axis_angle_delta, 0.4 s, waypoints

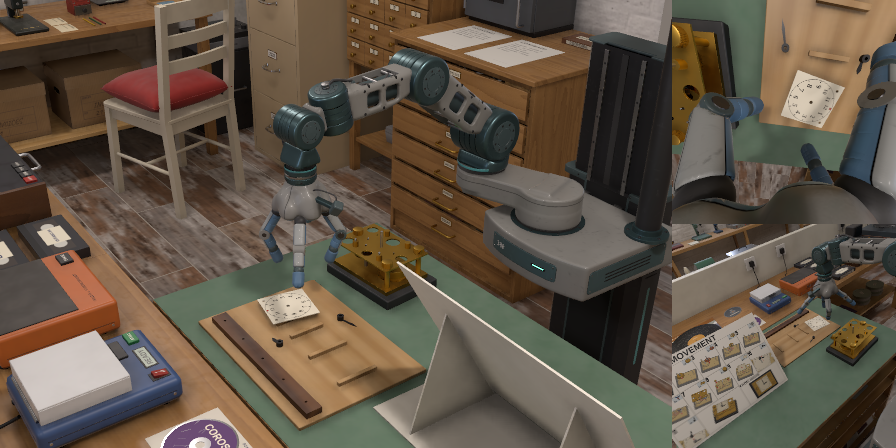R 608 -104 925, 0 0 -100, 82 -57 0, 78, tips 0 -49 158, 124 0 138, 0 49 158, -124 0 138. Base. Camera 1292 1094 1725, -47 -75 -47, -84 54 -1

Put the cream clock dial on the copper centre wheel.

position: 5.1 1.9 -1.3; rotation: 0.00 0.00 1.00 25.8; thumb: 0.0 0.0 0.0; index: 0.0 0.0 0.0; middle: 0.0 0.0 0.0; ring: 0.0 0.0 0.0
